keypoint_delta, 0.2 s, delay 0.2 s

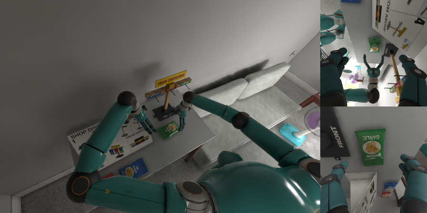R 176 855 487, -21 96 -16, 54 -3 -84, 122, tips 0 -70 145, 12 69 147, -12 69 146. L -15 664 375, 32 94 15, -49 3 87, 121, tips 0 70 145, 12 -68 146, -12 -69 146. Base. Camera 968, 7 81 58, 100 -9 0

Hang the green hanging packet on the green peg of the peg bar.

R498513499495499503504501498t500500500i500500499m500500500 L526578456491503500494503491t500500500i500500500m500500501 B500500500
